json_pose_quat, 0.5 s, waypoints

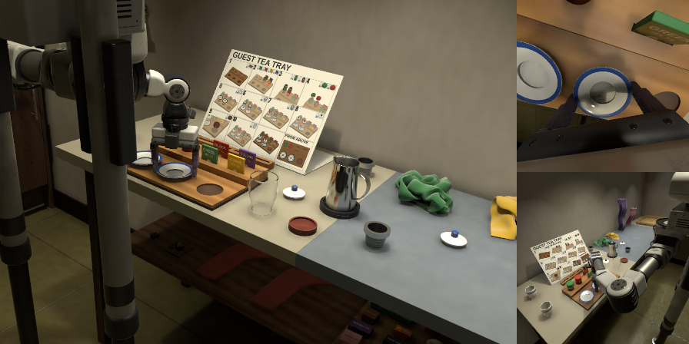R 564 156 31, -1 0 -100, 50 -87 0, 93. Base. Camera -326 -719 611, 75 51 -42, 59 -80 7
{"arm": {"position": [0.564, 0.156, 0.031], "rotation": [0.000, 0.966, 0.259, -0.004], "gripper": 0.093}, "base": [0.000, 0.000, 0.000]}

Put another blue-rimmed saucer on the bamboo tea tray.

{"arm": {"position": [0.564, 0.156, 0.029], "rotation": [0.001, 0.966, 0.259, -0.004], "gripper": 0.110}}
